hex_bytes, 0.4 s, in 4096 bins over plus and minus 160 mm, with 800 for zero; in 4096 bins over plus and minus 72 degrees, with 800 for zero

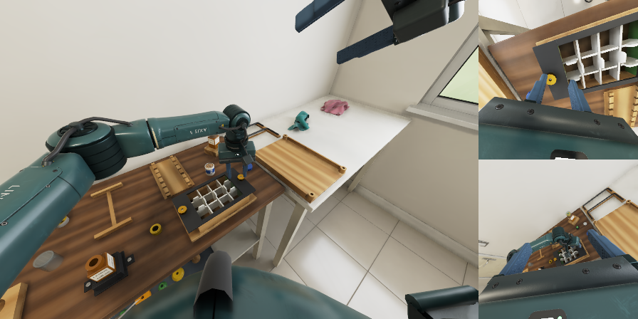R 136 22 306, -57 52 64, 82 40 41, 110. L -8 403 389, 0 100 1, -99 0 -12, 42. Base. Camera 500, 0 66 75, 100 0 0

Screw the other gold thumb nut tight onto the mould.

8008008008008008000009C0B297B07FF80D6639DD800800800
